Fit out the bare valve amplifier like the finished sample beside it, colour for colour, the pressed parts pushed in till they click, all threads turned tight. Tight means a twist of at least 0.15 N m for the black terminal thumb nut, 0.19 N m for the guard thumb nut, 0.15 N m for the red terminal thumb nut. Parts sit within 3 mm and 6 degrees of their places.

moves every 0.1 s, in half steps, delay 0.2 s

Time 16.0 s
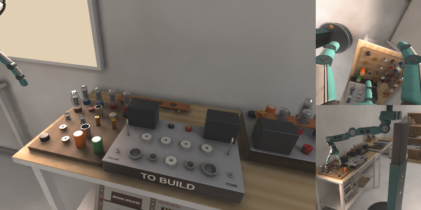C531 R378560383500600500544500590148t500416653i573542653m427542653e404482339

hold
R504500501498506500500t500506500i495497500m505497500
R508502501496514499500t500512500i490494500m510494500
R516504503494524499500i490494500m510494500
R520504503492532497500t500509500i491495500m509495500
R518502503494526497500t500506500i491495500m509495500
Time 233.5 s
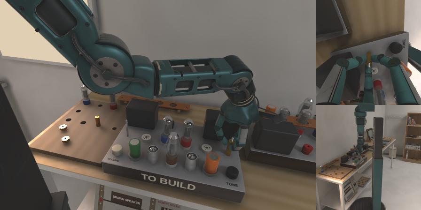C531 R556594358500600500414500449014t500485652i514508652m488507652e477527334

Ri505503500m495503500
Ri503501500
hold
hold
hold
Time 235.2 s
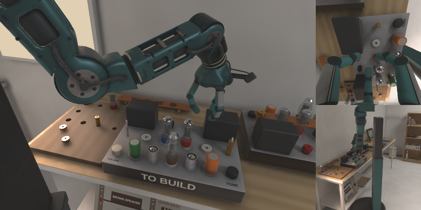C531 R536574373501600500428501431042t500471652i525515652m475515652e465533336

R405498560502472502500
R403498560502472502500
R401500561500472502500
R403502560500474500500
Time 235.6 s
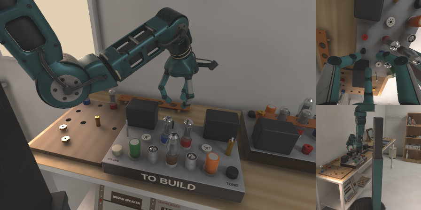C531 R515573386501600500445500417042t500471652i526515652m475515652e454536337

R403502560502474500500
R403500560502472502500
R403500560500472502500
R404502558500472502500
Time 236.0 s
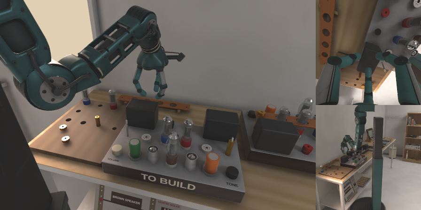C531 R495574400501600500463500407042t500471652i526515652m475515652e446538337

R404502558502472502500
R403502560502474502500
R403500560500474500500
R403500560500472500500
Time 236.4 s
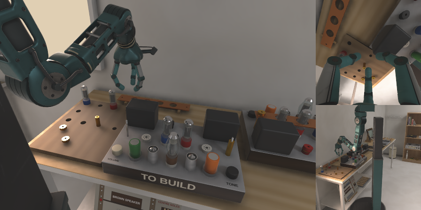C531 R474574413500600500483500401042t500471652i526515652m475515652e442538340

R403502562502472502500
R405502560502474502500
R405502560502474500500
R403504560500472500500
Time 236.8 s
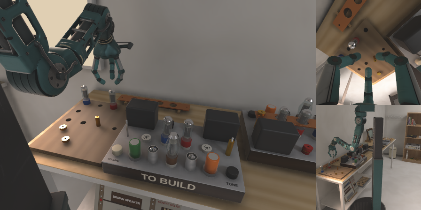C531 R453574426501600500503500400042t500471652i526515652m475515652e439537346

R404506558500472502500
R408510556502474502500
R419516550502476502500
R431522542502480502500
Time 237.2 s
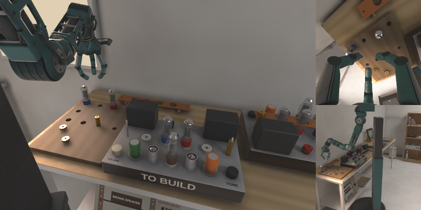C531 R432575439501600499523499403042t500471652i526515652m475515652e434533357

R448528532502486500500
R466532521502490500500
R484526510
R493518503
